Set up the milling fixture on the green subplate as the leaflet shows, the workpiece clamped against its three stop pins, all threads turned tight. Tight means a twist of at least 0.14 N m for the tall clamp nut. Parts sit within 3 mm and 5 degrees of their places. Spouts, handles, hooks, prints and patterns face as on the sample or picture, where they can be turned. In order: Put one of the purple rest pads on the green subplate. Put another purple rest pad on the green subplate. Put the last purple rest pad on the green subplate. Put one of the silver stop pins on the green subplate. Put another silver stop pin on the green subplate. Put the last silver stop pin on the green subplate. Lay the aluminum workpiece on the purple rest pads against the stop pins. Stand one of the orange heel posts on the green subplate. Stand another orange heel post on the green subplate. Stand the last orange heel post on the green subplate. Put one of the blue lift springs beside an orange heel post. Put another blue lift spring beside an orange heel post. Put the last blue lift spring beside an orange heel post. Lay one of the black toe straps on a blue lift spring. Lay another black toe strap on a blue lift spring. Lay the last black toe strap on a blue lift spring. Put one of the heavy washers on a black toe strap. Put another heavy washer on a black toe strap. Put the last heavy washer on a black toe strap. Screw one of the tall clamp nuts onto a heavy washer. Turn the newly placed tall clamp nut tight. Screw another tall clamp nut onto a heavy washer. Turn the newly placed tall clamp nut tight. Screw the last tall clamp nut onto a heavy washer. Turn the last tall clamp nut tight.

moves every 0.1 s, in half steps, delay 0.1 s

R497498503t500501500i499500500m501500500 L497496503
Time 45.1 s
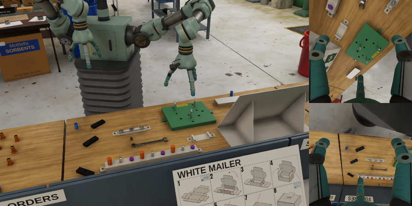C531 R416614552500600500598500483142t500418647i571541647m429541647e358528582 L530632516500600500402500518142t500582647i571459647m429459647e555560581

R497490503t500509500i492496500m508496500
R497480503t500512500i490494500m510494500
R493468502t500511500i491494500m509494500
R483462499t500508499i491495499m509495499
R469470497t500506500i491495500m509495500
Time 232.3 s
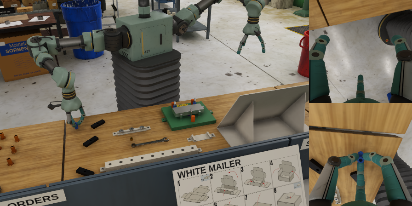C531 R400682518500600500518500598011t500487646i512507646m488507646e355602568 L632632623500600500417500444142t500582647i571459647m429459647e606559687

R500484503
R502468501
R506458502
R516456503
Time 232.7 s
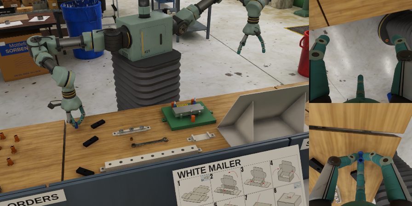C531 R400680518500600500518500598012t500487646i512507646m488507646e355602569 L632632623500600500417500444142t500582647i571459647m429459647e606559687

R530466505
R549474505
R571482506
R594486507
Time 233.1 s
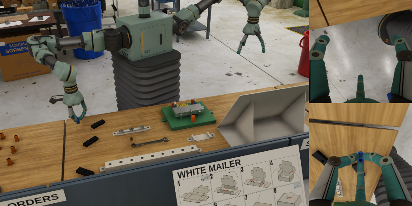C531 R404674519500600500518500598012t500487646i512507646m488507646e355601567 L632632623500600500417500444142t500582647i571459647m429459647e606559686

R616486509
R630484511
R637482512
R640482511
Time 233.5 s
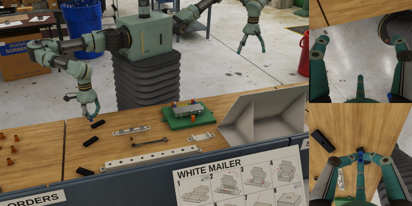C531 R419672519500600500518500598012t500487646i512507646m488507646e361603553 L632632623500600500417500444142t500582647i571459647m429459647e606559686

R640482511
R640482511e612512372
R640482511501500498500
R640482511t500508497i490495495m510493495
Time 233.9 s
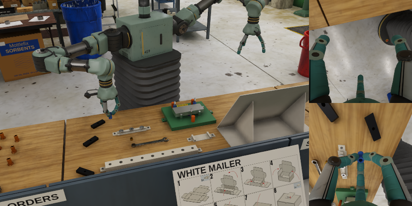C531 R445670521500600500518500598012t500487646i512507646m488507646e376606532 L633632623500600500417500444142t500582647i571459647m429459647e606559687

R640482511
R640482511
R640482511
R640482511
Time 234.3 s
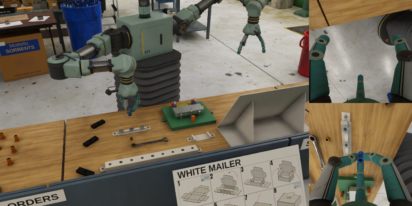C531 R469667523500600500518500598012t500487647i512507646m487507647e400607515 L633632623500600500417500444142t500582647i571459647m429459647e606559687

R640482511
R640482511
R638482510
R637482512
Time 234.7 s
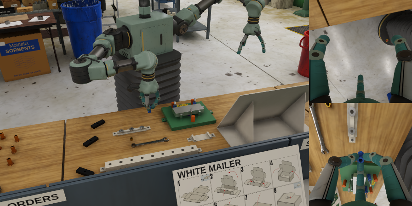C531 R493664525500600500518500598012t500487647i512507646m487507647e426607505 L633632623500600500417500444142t500582647i571459647m429459647e606559687

R637482512
R637482512
R633484511
R626484510
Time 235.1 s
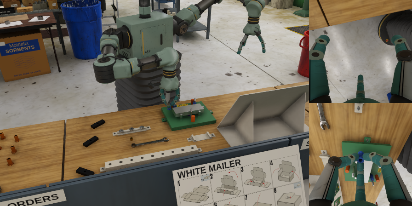C531 R517661526500600501518500598012t500487647i512507646m487507647e450606504 L633632623500600500417500444142t500582647i571459647m429459647e606559687

R606486509
R584488506
R554494504
R533500502
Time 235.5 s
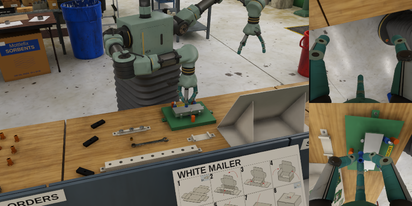C531 R537659528499600500518500598012t500487647i512507646m487507647e469604508 L633632623500600500417500444142t500582647i571459647m429459647e606559687

R514510502
R506516502
hold
hold
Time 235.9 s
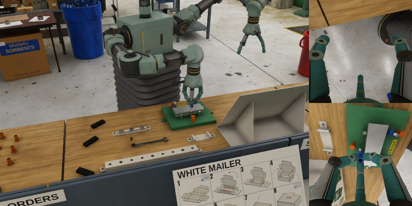C531 R541660528500600500518500598012t500487647i512507646m487507647e473604509 L633632623500600500417500444142t500582647i571459647m429459647e605559687

R497500500
R497498500t500508496i492494496m511494494
hold
hold
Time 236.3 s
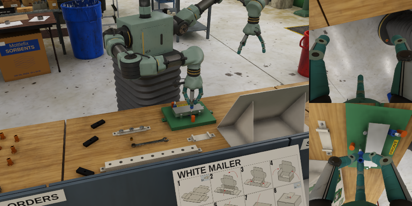C531 R542662528500600500518500598012t500487647i512507646m488507647e473605509 L633632623500600500417500444142t500582647i571459647m429459647e606559687

hold
hold
R496496499
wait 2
Ri490495495m510493494
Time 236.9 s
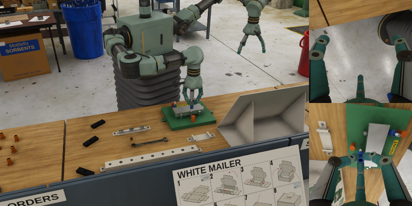C531 R542662528500600500518500598012t500487646i513507646m488507646e473605509 L633632623500600500417500444142t500582647i571459647m429459647e606559687

hold
hold
R496502499
R496506499
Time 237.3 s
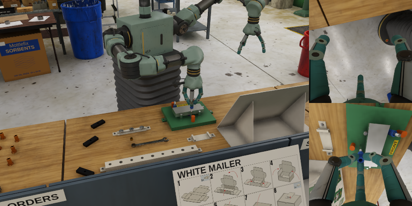C531 R541662528500600500518500598011t500487646i512507646m488507646e473605509 L633632623500600500417500444142t500582647i571459647m429459647e606559687

R494510500
R496510502
R496508502
hold
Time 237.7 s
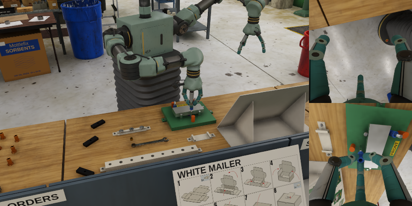C531 R541664528500600500518500598011t500487646i512507646m488507646e473606509 L633632623500600500417500444142t500582647i571459647m429459647e606559687

hold
hold
R497506500
R497514500
R497518500
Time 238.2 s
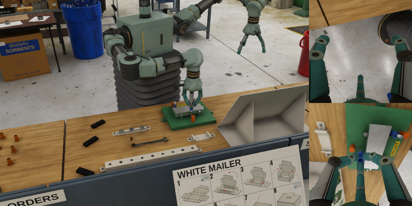C531 R541664528500600500518500598011t500487646i512507646m488507646e473607509 L633632623500600500417500444142t500582647i571459647m429459647e606559687

R497518500
R497522500
R497530500
R496532502
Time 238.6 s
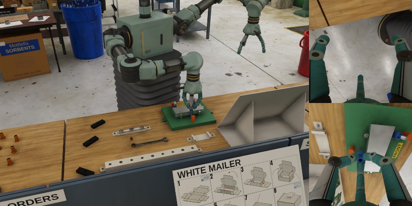C531 R541668528500600500518500598011t500487646i512507646m488507646e473609509 L633632623500600500417500444142t500582647i571459647m429459647e606559687

R496530502
R496518502
R497510500
hold
